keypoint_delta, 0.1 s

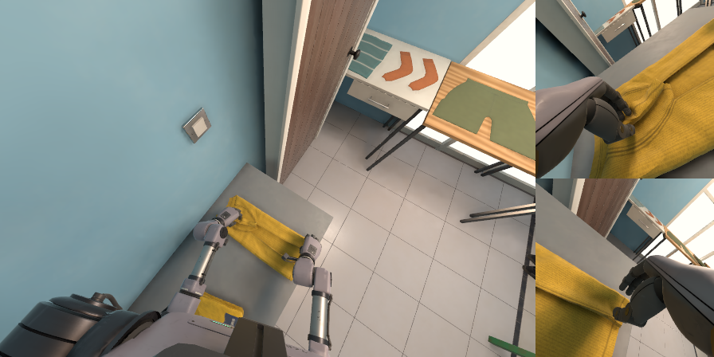R 179 913 17, 3 100 4, 54 -5 84, 32, tips 15 23 124, 23 71 125, 5 70 126, -13 70 122, -33 71 110. L -161 936 133, 8 100 -2, -59 3 -81, 16, tips 15 -30 125, 22 -62 125, 5 -62 125, -12 -62 122, -31 -63 109. Base. Camera 970, 0 93 36, 100 0 0

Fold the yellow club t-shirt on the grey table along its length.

R500500500502500504497500496t500500500i500500500m500500500r500500500l500499500 L502500500490499489496501497t500503499i500496500m500496500r500496500l499496500 B500500500
